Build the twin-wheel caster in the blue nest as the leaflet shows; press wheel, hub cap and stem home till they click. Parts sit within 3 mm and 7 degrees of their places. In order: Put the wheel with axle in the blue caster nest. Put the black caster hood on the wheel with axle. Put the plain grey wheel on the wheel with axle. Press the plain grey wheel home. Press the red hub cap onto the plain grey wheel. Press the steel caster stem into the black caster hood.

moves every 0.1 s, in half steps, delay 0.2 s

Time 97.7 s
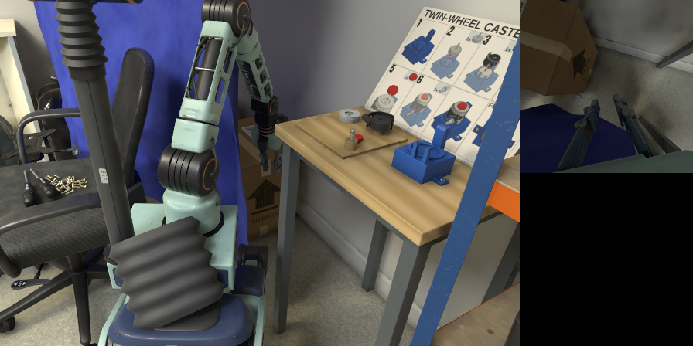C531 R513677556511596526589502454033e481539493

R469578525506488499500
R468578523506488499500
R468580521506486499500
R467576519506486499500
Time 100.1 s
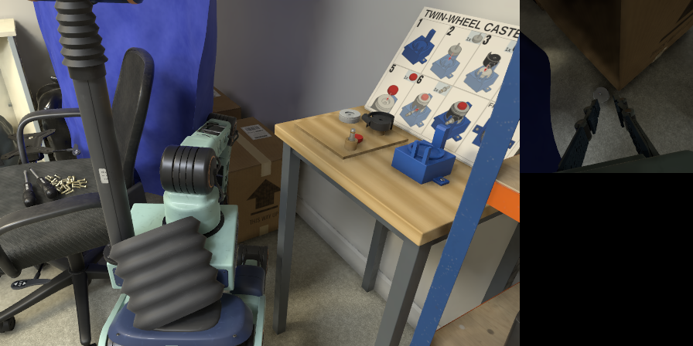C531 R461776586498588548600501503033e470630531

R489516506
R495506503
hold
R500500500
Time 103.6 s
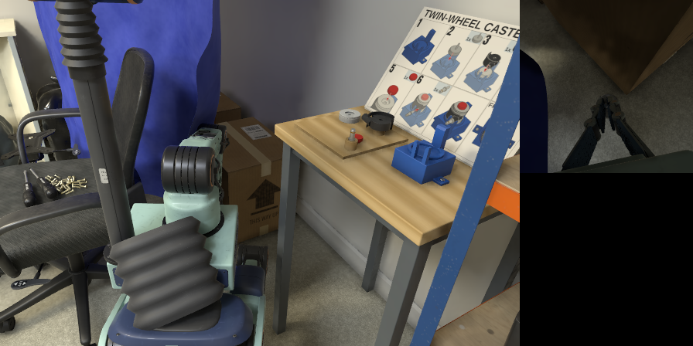C531 R459778589499589546600500504007e465632530

R552438466500508500500e555428498
R556438467498510500500e551432497
R557436469498510500500
R555436472500512500500
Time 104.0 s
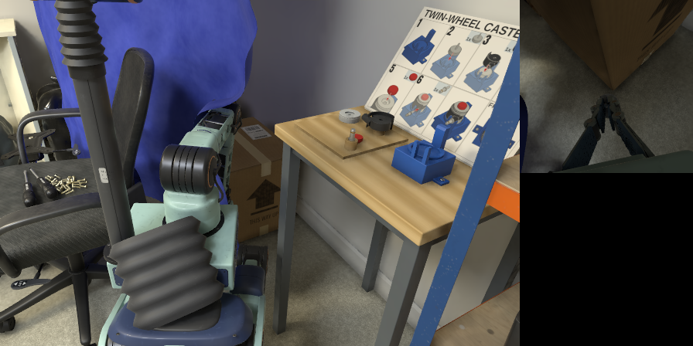C531 R468763581501589546600500499007e476615532

R555430478500512500500
R552428483500512500500
R550424485500514500500
R546424488498514500500
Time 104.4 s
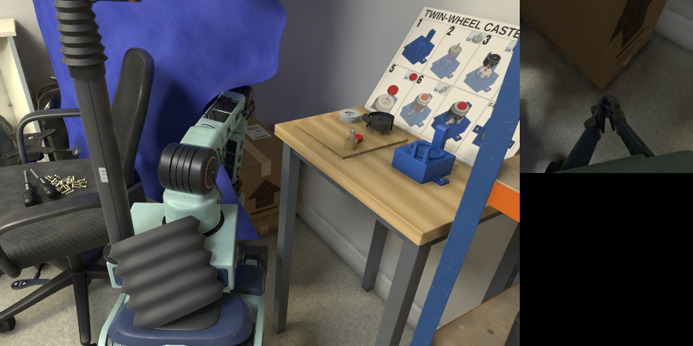C531 R480749575504589545600500490007e485600529

R543424493498514500500
R541420493500516500500
R541420493500516498500
R541422493500516498500
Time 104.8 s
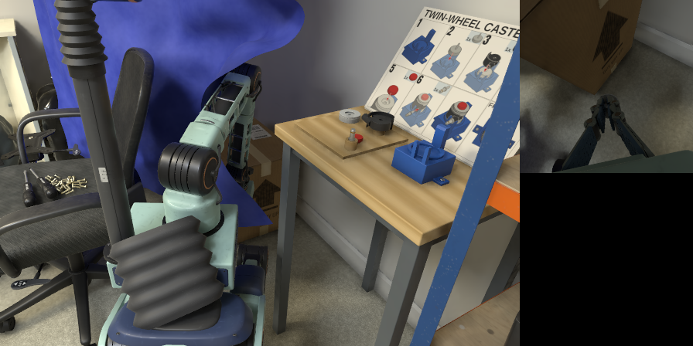C531 R490732572508589544598501480007e489584525

R541420493500516500500
R541422491500516500500
R542420487500516500500
R542420485500516500500
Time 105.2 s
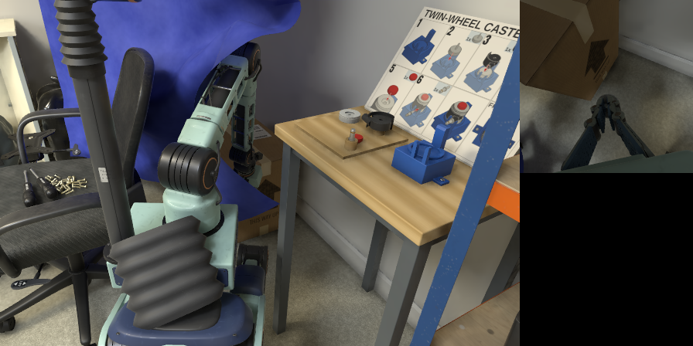C531 R499715570514589543595500468007e488567518

R543422482500516500500
R543424481498516500500
R544424478498516498500
R544426476500516498500
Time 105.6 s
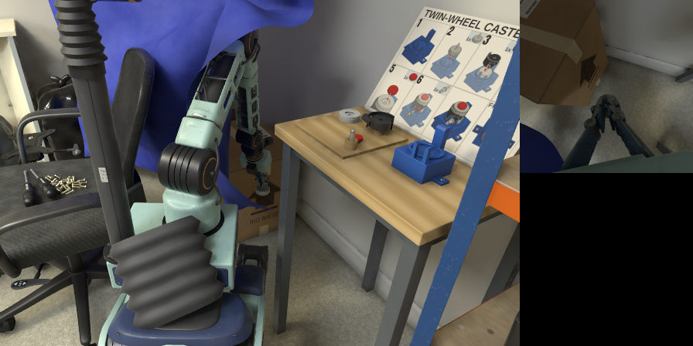C531 R508697567519589542590501457007e486553508

R544426474500516500500
R545426472500514500500
R547428469500514500500
R547432469500514498500
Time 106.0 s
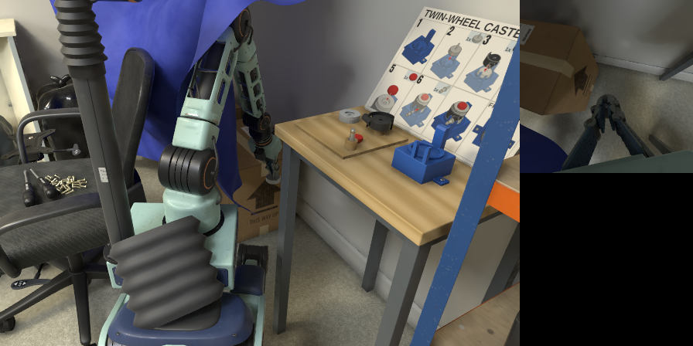C531 R518681561524589539585500447007e481541497

R547430469500514498500
R546430468498514500500
R548432465498512500500
R548432465500512498500
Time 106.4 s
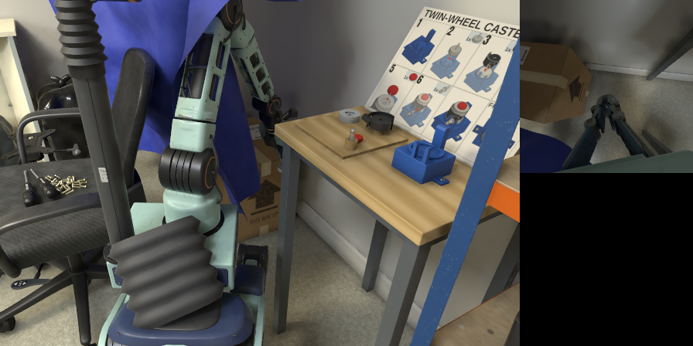C531 R527665554528589536579500438007e475533487

R548434465500512498500
R548434465500510500500
R547436463500510500500
R544442466500508500500
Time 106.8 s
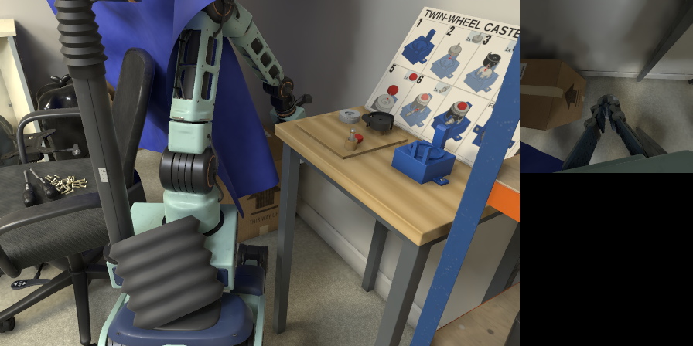C531 R537650546531589533573500431007e471527477

R534456476500506498500
R523470483
R510486492
hold
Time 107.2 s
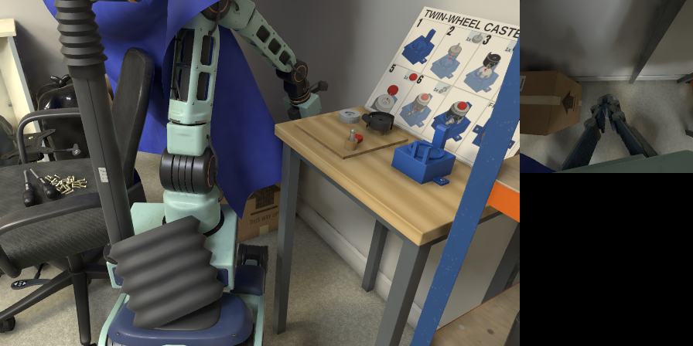C531 R546638539533589532569501427007e471524469

hold
hold
hold
hold
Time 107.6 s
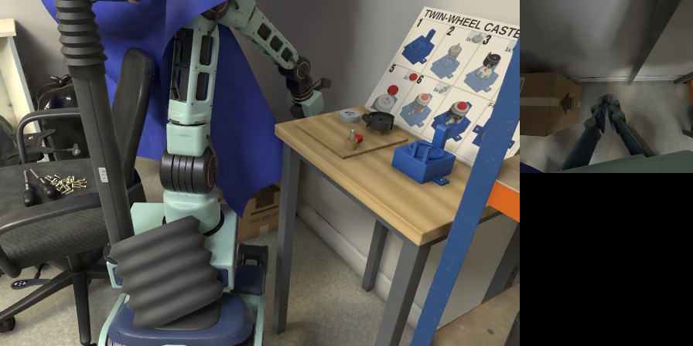C531 R548636538533589531568500427007e471524467

hold
hold
hold
hold
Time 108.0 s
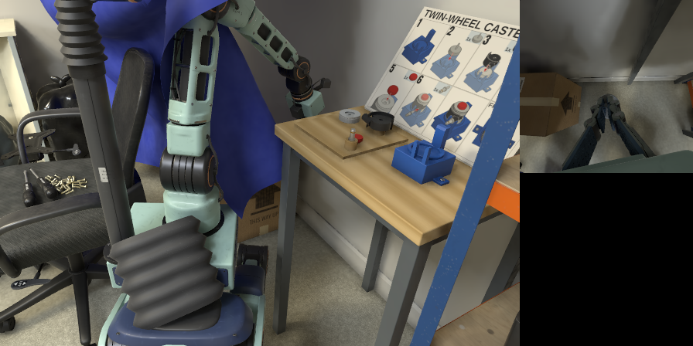C531 R548636538533589531568500427007e471524467

hold
hold
hold
hold
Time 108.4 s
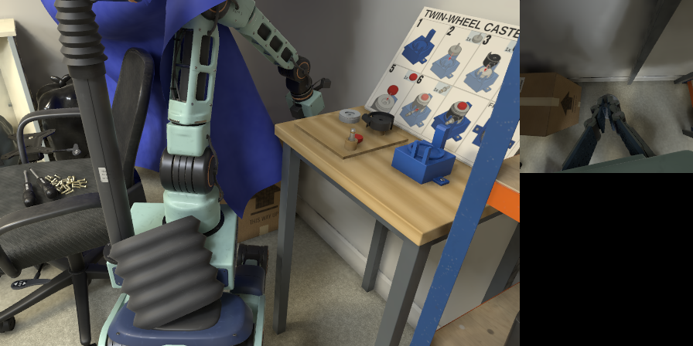C531 R548636538533589531568500427007e471524467

hold
hold
hold
hold
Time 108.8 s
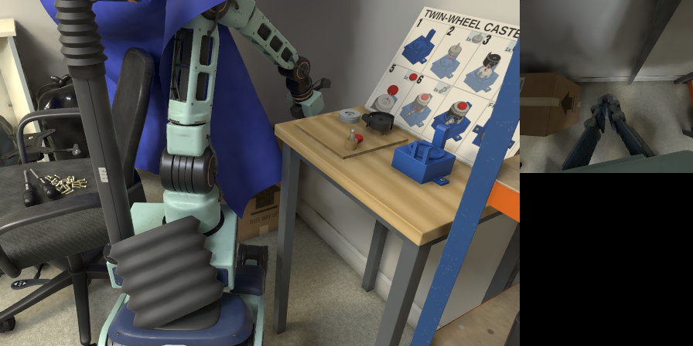C531 R548636538533589531568500427007e471524467

hold
hold
hold
hold
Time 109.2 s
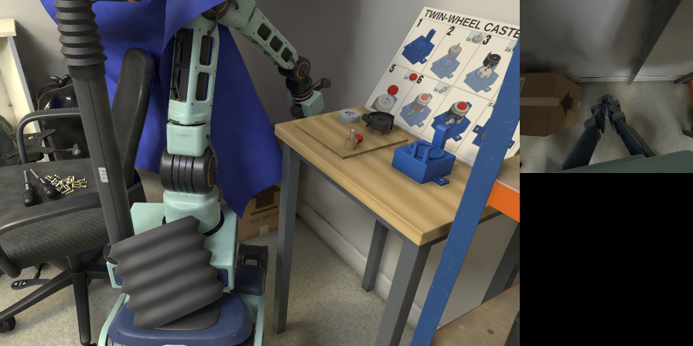C531 R548636538533589531568500427007e471524467

hold
hold
hold
hold
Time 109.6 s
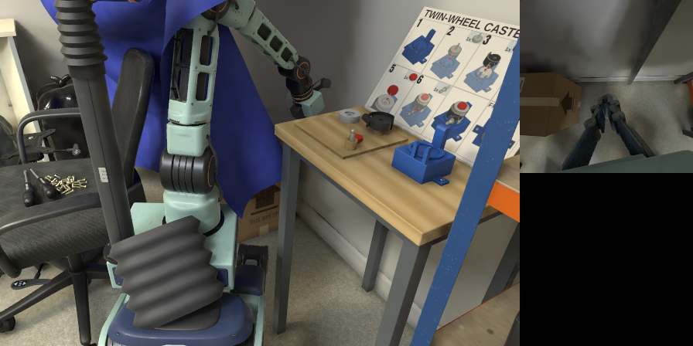C531 R548636538533589531568500427007e471524467

hold
hold
hold
hold
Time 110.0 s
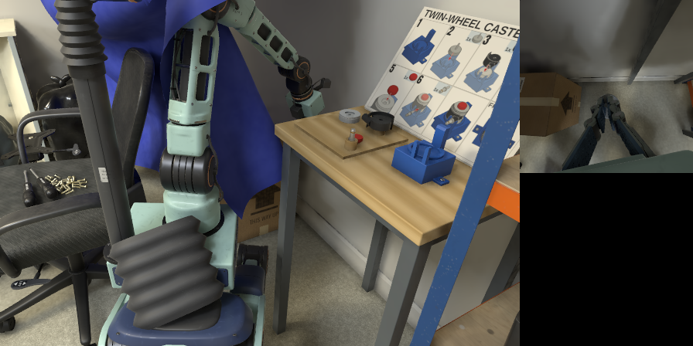C531 R548636538533589531568500427007e471524467

hold
hold
hold
hold
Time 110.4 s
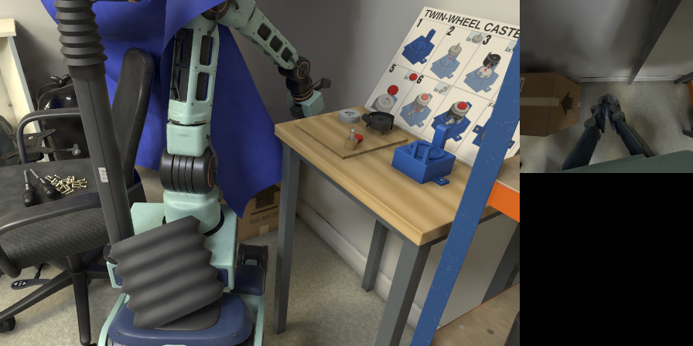C531 R548636538533589531568500427007e471524467

hold
hold
hold
hold
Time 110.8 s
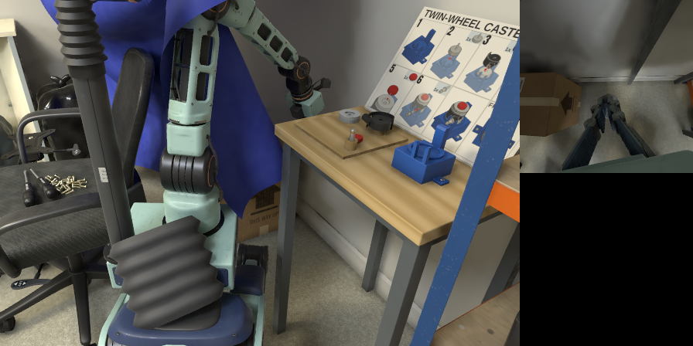C531 R548636538533589531568500427007e471524467

hold
hold
hold
hold
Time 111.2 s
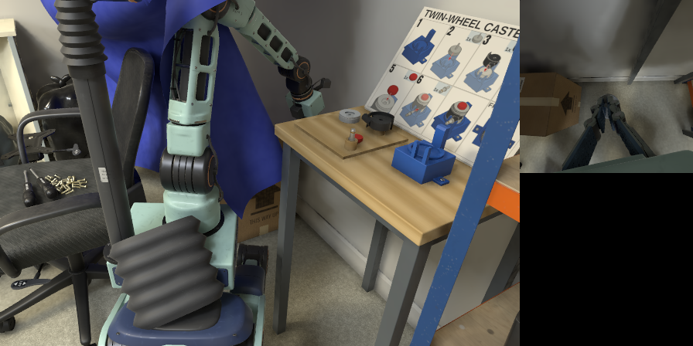C531 R548636538533589531568500427007e471524467

hold
hold
R486520511
R473542524500498500500
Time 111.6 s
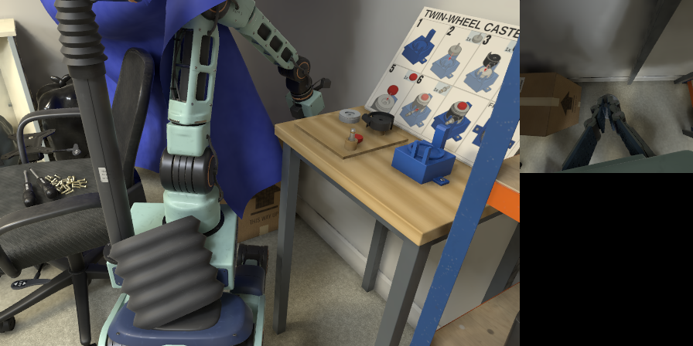C531 R548636538533589531568500427007e471524467

R464558534500496500500
R457566538500494500500
R455572538500494500500
R453574539500494500500
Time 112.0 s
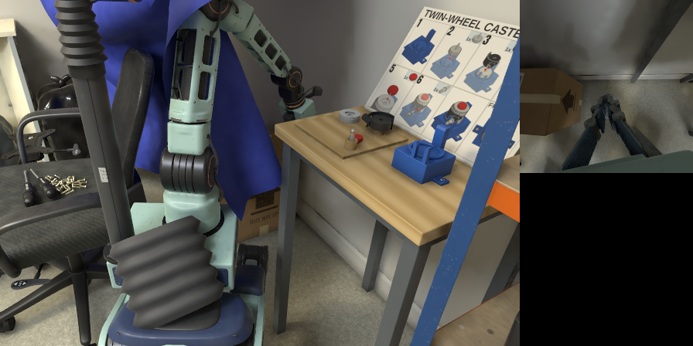C531 R542645544533589532570500428007e471526473

R455572536500492502500
R457574536500492502500
R459576536502492500500
R456576534502490500500
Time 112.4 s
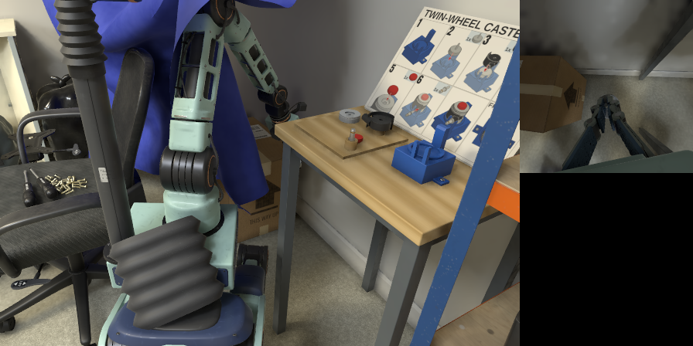C531 R533660552531589533573500431007e472532486

R458578532500490500500
R460576531500490502500
R460578531500490502500
R461580529500490500500
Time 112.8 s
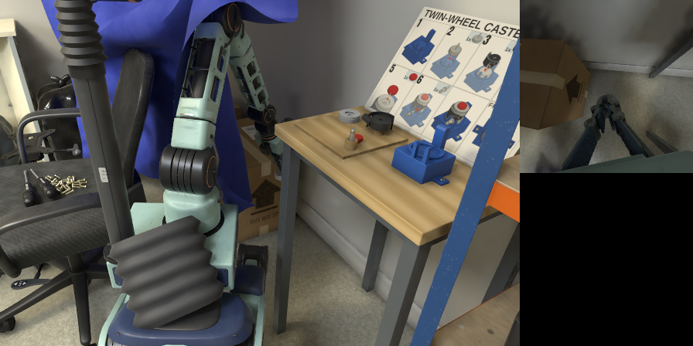C531 R524677559529589535577499436007e475540498

R463582528502490500500
R463582526502490500500
R465582526500490502500
R465582528500490502500
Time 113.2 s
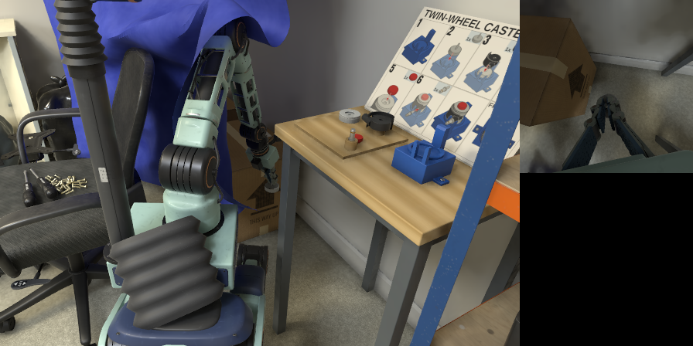C531 R515697567526589537582500443007e479552510

R469582527500490500500
R471584527500490500500
R471586529500488500500
R473584528502488500500
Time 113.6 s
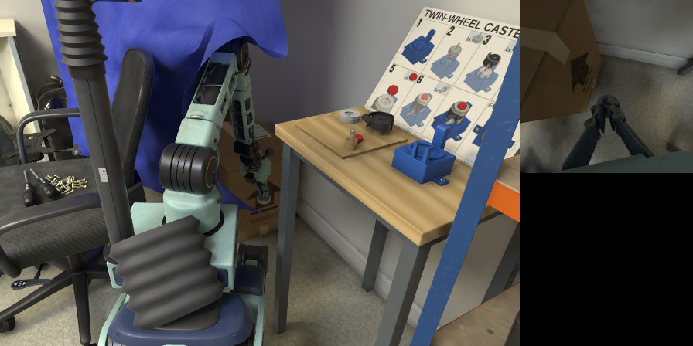C531 R508716573523589539586500449007e480567520

R477584527502490500500
R481586527500492500500
R486590528500492500500
R490590529502492500500
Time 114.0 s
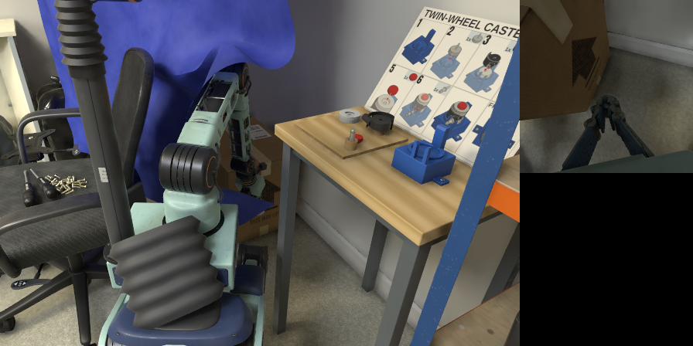C531 R502735579520589540590500456007e480585527

R496590528502490502500
R502588526500492502500
R512588526500494500500
R518588525500494500500
